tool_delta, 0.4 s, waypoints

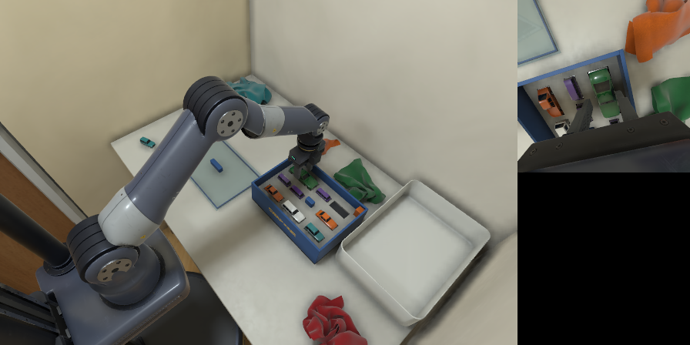R 142 789 606, 0 100 0, 77 0 63, 45. Base. Camera 1690, 0 80 60, 100 1 0

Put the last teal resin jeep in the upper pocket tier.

R568465480500499500500 B500500500
